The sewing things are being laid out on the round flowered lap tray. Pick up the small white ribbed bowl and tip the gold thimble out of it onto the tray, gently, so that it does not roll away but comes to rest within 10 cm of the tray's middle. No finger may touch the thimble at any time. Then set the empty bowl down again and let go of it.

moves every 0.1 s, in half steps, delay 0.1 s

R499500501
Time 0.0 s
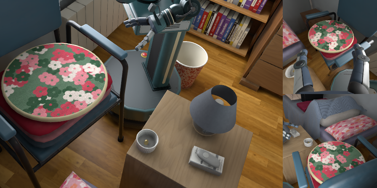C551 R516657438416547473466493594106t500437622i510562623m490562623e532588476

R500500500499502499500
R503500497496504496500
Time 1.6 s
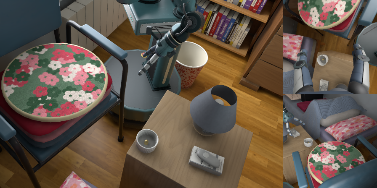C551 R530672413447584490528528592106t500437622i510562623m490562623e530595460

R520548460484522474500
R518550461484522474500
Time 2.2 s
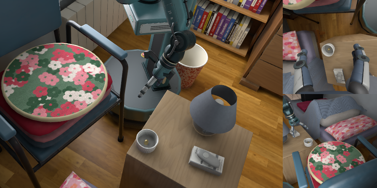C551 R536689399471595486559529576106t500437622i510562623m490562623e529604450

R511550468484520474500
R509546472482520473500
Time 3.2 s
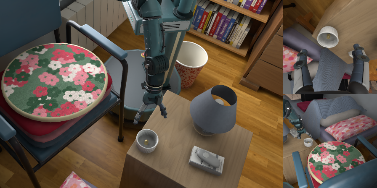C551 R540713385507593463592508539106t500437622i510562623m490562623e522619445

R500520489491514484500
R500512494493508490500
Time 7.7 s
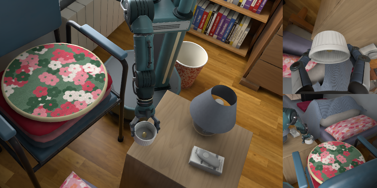C551 R534720378513589456596500528079t500451623i510544623m490546623e517628442

R458412526500504500500
R457408527500504500500
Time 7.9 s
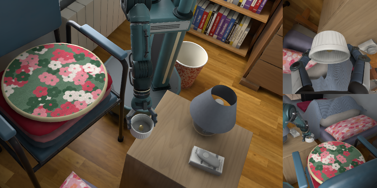C551 R530710380512589456596500526079t500451623i510544623m490546623e513620447

R455408526500504500500
R454410527500504500500
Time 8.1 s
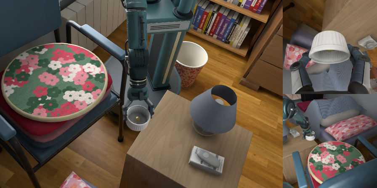C551 R525700383511589455597500525079t500451623i510544623m490546623e509612452

R447420531500504500500
R440434535500506500500
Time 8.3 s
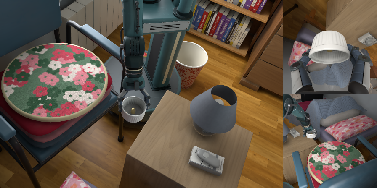C551 R520693385511589455597500524079t500451623i510544623m490546623e507609455

R431454541500506500500
R424470545500506500500
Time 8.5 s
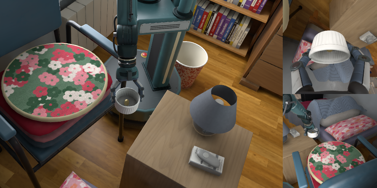C551 R511686391510589455598500521079t500451623i510544623m490546623e501601463

R415484547500508500500
R412494550500508500500
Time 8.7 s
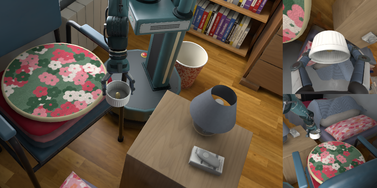C551 R502684396508589454598500518079t500451623i510544623m490546623e496599468

R409498553500508500500
R411498551501508501500
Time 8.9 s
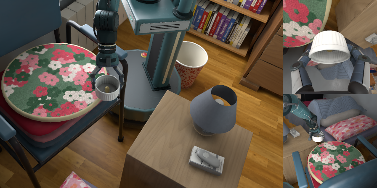C551 R492684401507589454599500515079t500451623i510544623m490546623e491599473

R412496547503506503500
R417496543505504506500
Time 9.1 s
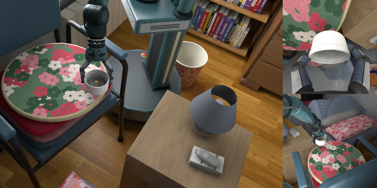C551 R484684405506589455599500513079t500451623i510544623m490546623e489599475

R425494538508498509500
R433494531512494513500
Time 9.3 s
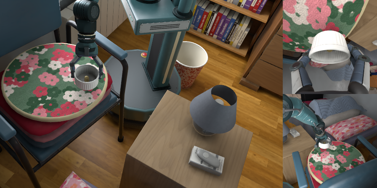C551 R475684409503590457599502512079t500451623i510544623m490546623e485598479

R440492521516488517500
R447490514521484522500
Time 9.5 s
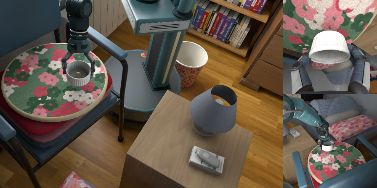C551 R466683413499593463598508518079t500451623i510544623m490546623e481598479

R450490511522484523500
R454492510522484523500
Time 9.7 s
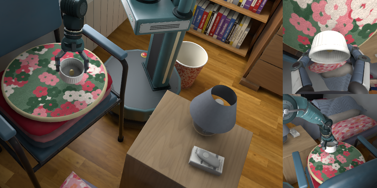C551 R460683414493595471596515525079t500451623i510544623m490546623e480598477

R457492510522484523500
R457492510522482523500
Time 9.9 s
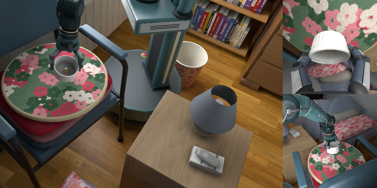C551 R455682415486597479592521533079t500451623i510544623m490546623e480598475

R460494510522482523500
R462494509522484523500
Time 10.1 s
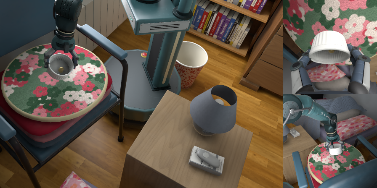C551 R450682416479597486588525541079t500451623i510544623m490546623e479599473

R464496509522484523500
R467496509522482523500
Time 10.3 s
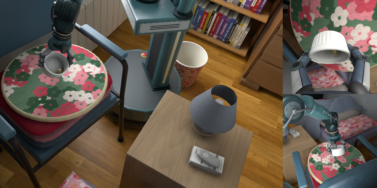C551 R446681417471595492582529549079t500451623i510544623m490546623e479601470

R469496508521482522500
R471498508521484522500
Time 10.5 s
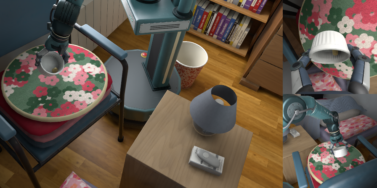C551 R442681418464593498576531557079t500451623i510544623m490546623e479602468

R471498508522484523500
R476500506522482523500
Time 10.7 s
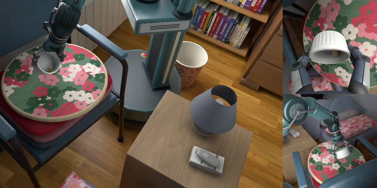C551 R438681419456590503570532564079t500451623i510544623m490546623e480604466

R479500506522482523500
R481500507522482523500
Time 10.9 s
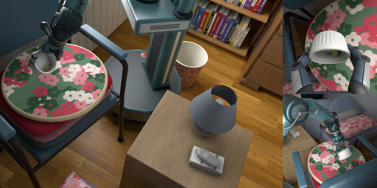C551 R436682419448585507562532572079t500451623i510544623m490546623e480605464

R486502505521484522500
R490502504521484522500
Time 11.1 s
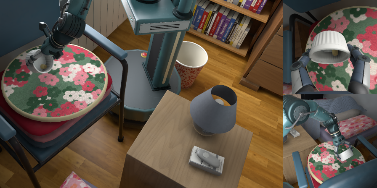C551 R433682420441580510555531578079t500451623i510544623m490546623e481607462

R493502504518486519500
R496502504514490515500
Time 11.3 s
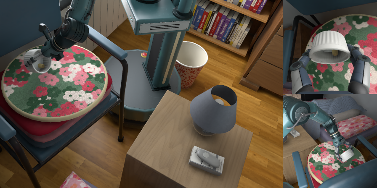C551 R432682420434574512548529583079t500451623i510544623m490546623e482609460

R497500503510492510500e504516493
R500498503505496506500
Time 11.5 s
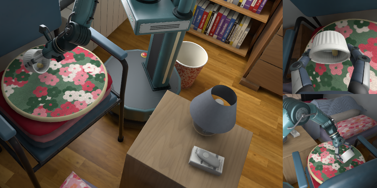C551 R432683420431571513544527586079t500451623i510544623m490546623e483610459

hold
hold
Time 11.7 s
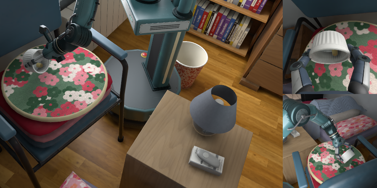C551 R432682420430570513543527586079t500451623i510544623m490546623e483611459

hold
R501502501504496504500
R503506503508494509500
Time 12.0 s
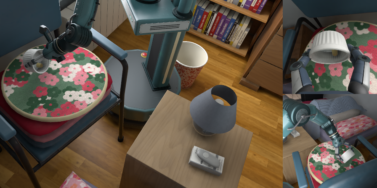C551 R432683420430570513543527586079t500451623i510544623m490546623e483611459

R503512503512490513500
R503516503518486519500
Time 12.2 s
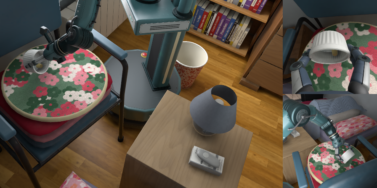C551 R432684420427566514539525588079t500451623i510544623m490546623e484613458

R504520504521484522500
R503520503522484523500
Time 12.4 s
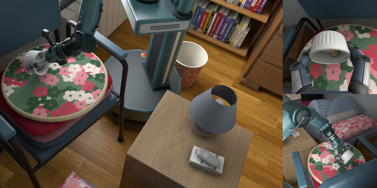C551 R432686420421560514532521592079t500451623i510544623m490546623e486616456

R503516503521484522500
R503510503516486520500
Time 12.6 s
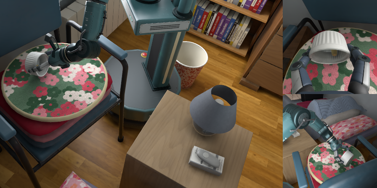C551 R432688420415551514525515596079t500451623i510544623m490546623e487620454

R501504504516486520500
R503500503516488517500
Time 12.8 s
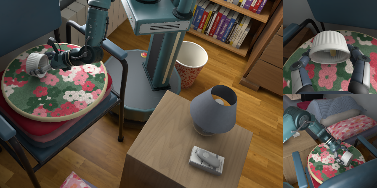C551 R432689420411544512519511598079t500451623i510544623m490546623e488623453

R503498503515490516500
R503498503514490517500
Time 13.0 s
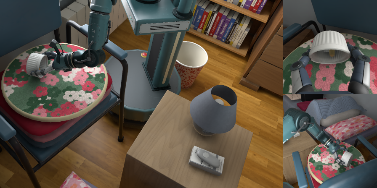C551 R432689420408537511514506599079t500451623i510544623m490546623e489625452

R506498503509494519500
R508498503507496519500
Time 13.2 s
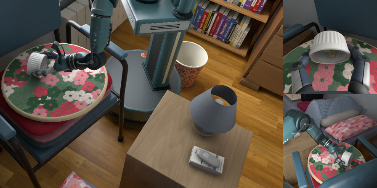C551 R432689420405530509510501600079t500451623i510544623m490546623e490627451

R507498502502498517500
R507498502502500517500
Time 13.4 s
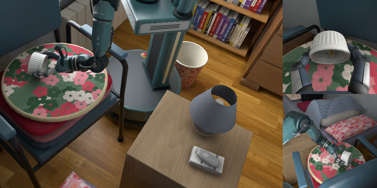C551 R433689420403524508509500600079t500451623i510544623m490546623e491630450

R508500503502500517500
R510500502500500517500
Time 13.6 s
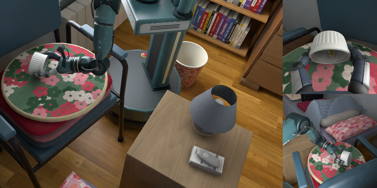C551 R433689420402517509509500600079t500451623i510544623m490546623e492633449

R508498500500500517500
R508498500501500516500
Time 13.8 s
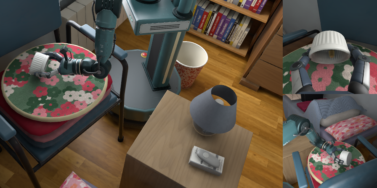C551 R434689420401511508509501600079t500451623i510544623m490546623e493635448

R507500502503500511500
R504500502501500507500
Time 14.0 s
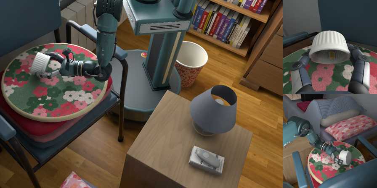C551 R435689420401506509509500600079t500451623i510544623m490546623e494638447

hold
hold
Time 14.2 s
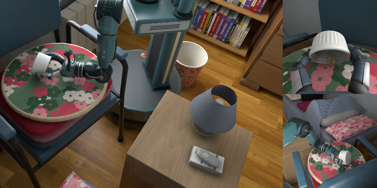C551 R435689420400503509509500600079t500451623i510544623m490546623e494639447

hold
hold
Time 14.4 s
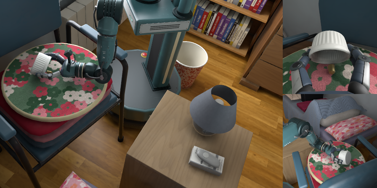C551 R435689420400503509509500600079t500451623i510544623m490546623e494639447

R497490503497502497500e497496508
R494482503495504494500
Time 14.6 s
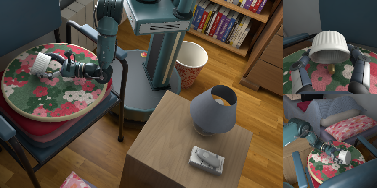C551 R435689420400504509509500600079t500451623i510544623m490546623e494639447

R493470504489506488500
R494462500484510483500
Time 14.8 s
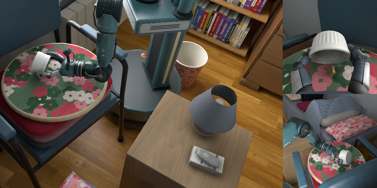C551 R434687420401507510511503599079t500451622i510544623m490546623e493634449

R504460496482512478500
R520466489481514474500
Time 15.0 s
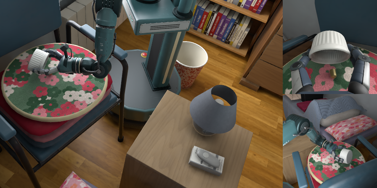C551 R434683420402516514515508598079t500451622i510544623m490546623e492628450

R540480484478516474500
R554490479478516474500
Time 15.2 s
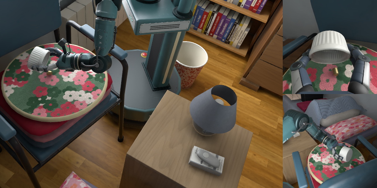C551 R436681419404524517520512597079t500451622i510544623m490546623e493625450

R563494476480514473500
R567494475480514473500
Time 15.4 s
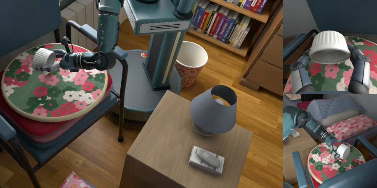C551 R443680416410538520529519594079t500451622i510544623m490546623e496620449

R570492472480514473500
R573492472480514473500
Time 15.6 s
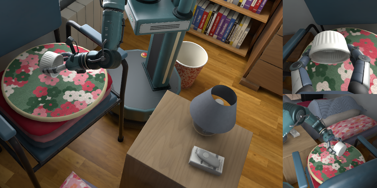C551 R449680414414546522535522591079t500451622i510544623m490546623e498619448

R574492471478514474500
R574490471478514474500
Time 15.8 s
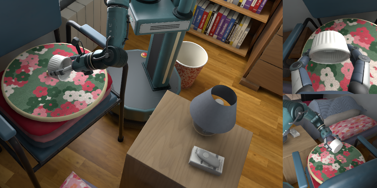C551 R459679409423559522544525586079t500451622i510544623m490546623e502616447

R573492472478514474500e518494496
R570492472478512474500
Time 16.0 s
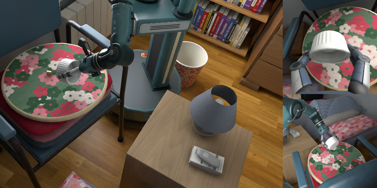C551 R466679407428566521549527583079t500451622i510544623m490546623e503615447

R567494472478512474500
R567496472477514472500
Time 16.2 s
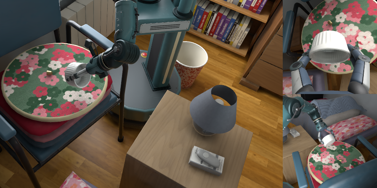C551 R476678402438577517557529577079t500451622i510544623m490546623e506613447

R569496474477512472500
R569496474475512474500
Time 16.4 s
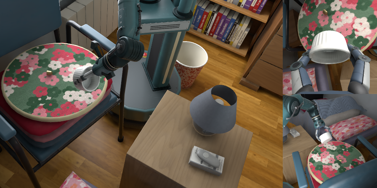C551 R481679400446583515563529572079t500451623i510544623m490546623e506613446

R569498474477514475500
R567498475478514474500
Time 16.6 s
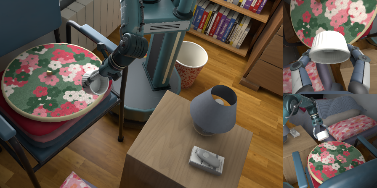C551 R491679396457590508571528565079t500451623i510544623m490546623e508611447

R566500474475512474500
R566502474475512474500
